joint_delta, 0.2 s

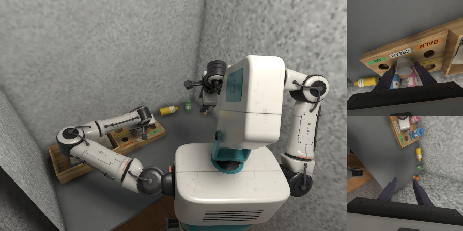R joints 148 7 -92 92 -63 92 -4, 381 30 1136, 50 -2 -87, 86 -3 50, 57. L joints 120 67 -120 126 66 -76 83, 486 335 865, 50 19 -85, -35 94 0, 70. Torso joints 241. Base. Camera -302 205 1666, 75 -6 -66, -4 -100 4

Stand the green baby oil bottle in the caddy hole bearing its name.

L508507505509507490497500 B500500500
